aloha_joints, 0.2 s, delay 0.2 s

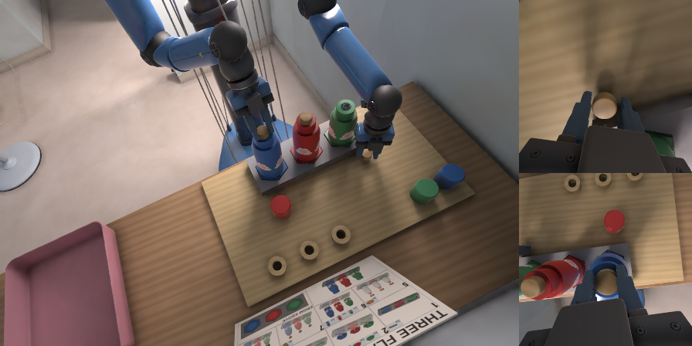R joints -31 -5 123 -11 -98 25, 428 -56 255, 39 1 -92, 4 -100 0, 30. L joints 3 14 65 3 -75 -32, 526 226 46, 7 -4 -100, -47 -88 0, 38. Torso joints 841. Base. Camera 824 -145 829, -45 5 -89, 40 90 -15
[0.047, 0.246, 1.142, 0.049, -1.316, -0.552, 0.41, -0.542, -0.081, 2.153, -0.193, -1.715, 0.442, 0.32, 0.841, 0.000, 0.000, 0.000]

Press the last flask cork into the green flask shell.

[0.047, 0.245, 1.143, 0.049, -1.316, -0.552, 0.19, -0.544, -0.082, 2.157, -0.194, -1.717, 0.443, 0.54, 0.842, 0.000, 0.000, 0.000]
